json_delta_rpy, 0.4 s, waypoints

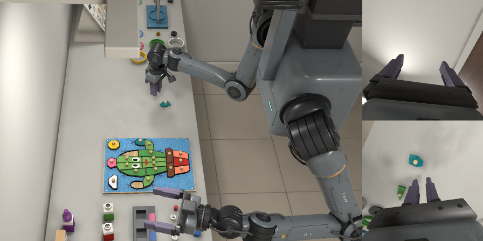R 379 -464 69, 0 1 -100, 59 81 0, 21. L 428 296 399, 97 -26 -3, 26 97 0, 94. Base. Camera 486 907 1470, -11 -65 -75, -99 8 8

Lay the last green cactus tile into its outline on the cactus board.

{"right": {"position": {"x": -9.2, "y": -94.3, "z": -14.4}, "rotation": {"roll": -0.2, "pitch": -0.2, "yaw": 4.8}}, "left": {"position": {"x": 0.1, "y": -0.3, "z": -0.3}}, "base": {"forward": 0.0, "left": -0.3, "turn_left": 0.0}}
